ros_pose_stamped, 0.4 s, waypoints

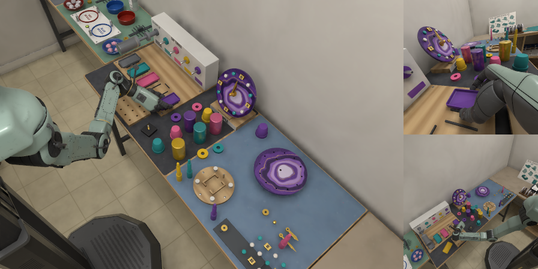R 636 277 27, 72 -2 -70, -4 -100 0, 36, tips 21 19 149, 19 93 150, 8 54 76, -13 52 68. Base. Camera 134 -613 1210, 36 44 -82, 78 -62 1
pose: {position: {x: 0.6359, y: 0.2772, z: 0.0275}, orientation: {x: 0.921, y: -0.017, z: 0.389, w: 0.006}}
gripper: {position: 0.0359}
thumb: {thumb_x: 0.0211, thumb_y: 0.0186, thumb_z: 0.1489}
index: {index_x: 0.0194, index_y: 0.0931, index_z: 0.1499}
middle: {middle_x: 0.0081, middle_y: 0.0543, middle_z: 0.0757}
ring: {ring_x: -0.0134, ring_y: 0.0516, ring_z: 0.0675}
base: {forward: 0.0000, left: 0.0000, turn_left: 0.000}

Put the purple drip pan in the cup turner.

pose: {position: {x: 0.6363, y: 0.2772, z: 0.0258}, orientation: {x: 0.921, y: -0.017, z: 0.388, w: 0.005}}
gripper: {position: 0.0419}
thumb: {thumb_x: 0.0207, thumb_y: 0.0133, thumb_z: 0.1488}
index: {index_x: 0.0191, index_y: 0.0987, index_z: 0.1498}
middle: {middle_x: 0.0082, middle_y: 0.0538, middle_z: 0.0777}
ring: {ring_x: -0.0134, ring_y: 0.0512, ring_z: 0.0691}
